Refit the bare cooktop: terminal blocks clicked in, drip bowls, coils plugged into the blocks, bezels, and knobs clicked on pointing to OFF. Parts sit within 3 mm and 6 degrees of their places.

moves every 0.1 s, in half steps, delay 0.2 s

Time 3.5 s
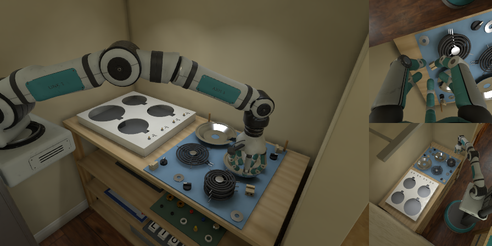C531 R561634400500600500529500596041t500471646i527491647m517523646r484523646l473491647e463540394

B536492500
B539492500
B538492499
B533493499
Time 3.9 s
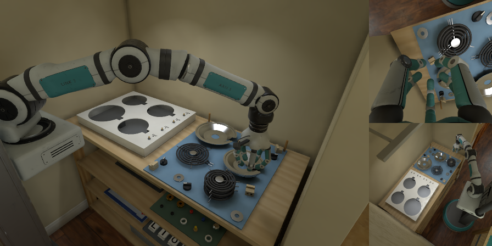C531 R568634408500600501529499596041t500471646i527491647m517523646r483523646l473491647e471541402

B524495500
B512498500
hold
hold
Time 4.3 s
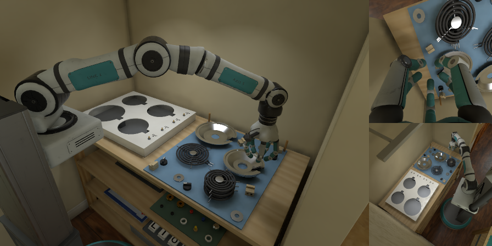C531 R579634420500600500529500596041t500471646i527491647m517523646r483523646l473491647e481540413

hold
hold
hold
hold
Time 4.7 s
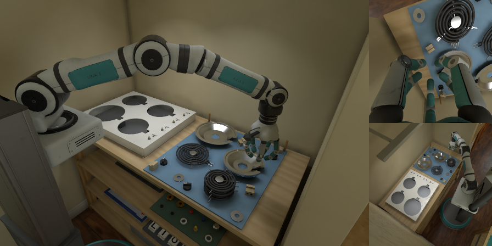C531 R578633419500600501529499596041t500471646i527491647m517523646r483523646l473491647e481540413

hold
hold
R496498499
R498506499e502512501
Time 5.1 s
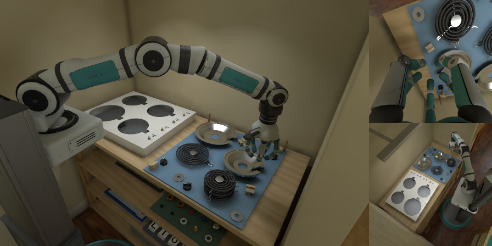C531 R579634420500600500529500596041t500471646i527491647m517523646r483523646l473491647e481540413

R498520501e502526501
R496534501e500538500
R496544499e500546500
R496548499e502550501
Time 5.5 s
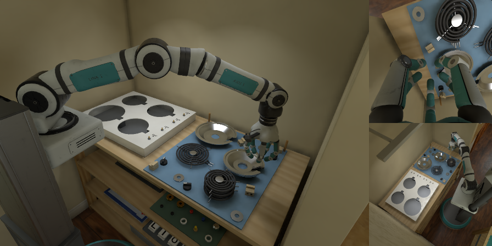C531 R579636420500600500529500596041t500471646i527491647m517523646r483523646l473491647e481543413

R496546499e502548501
R496544499e502546501
R496540499e502544501
R496536499e500544500
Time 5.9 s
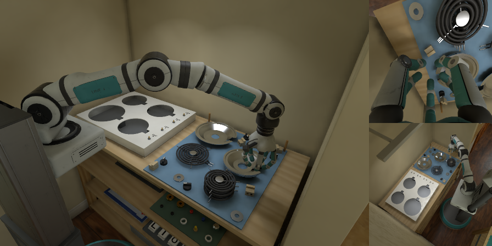C531 R578647420500600500529500596041t500471646i527491647m517523646r483523646l473491647e481553413

R498538499e500546500
R498538499e500546500
R496540499e500546500
R496536499e500544500
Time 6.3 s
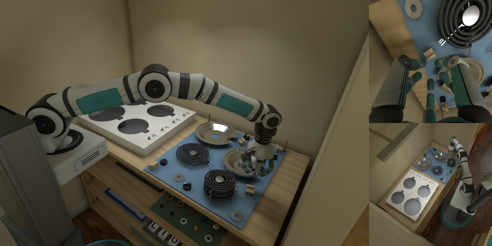C531 R578656420500600500529500596041t500471646i527491647m517523646r483523646l473491647e481562413

R496528499e500540500
R498514499
hold
hold
